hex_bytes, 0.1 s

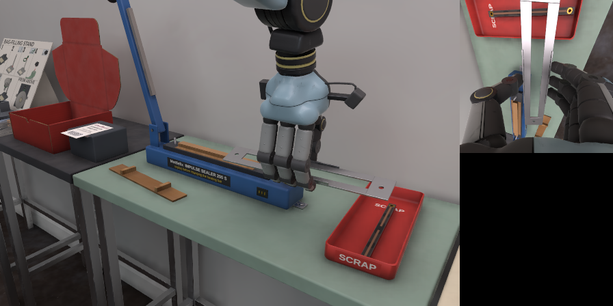R 125 254 623, 14 97 19, -55 24 -80, 47, tips 0 -37 176, 30 34 178, 0 34 178, -30 34 178. Base. Camera 382, 0 35 94, 100 0 0

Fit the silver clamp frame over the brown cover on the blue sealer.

6E97A281782780780FC91800800800800800800800800800800800800800800800
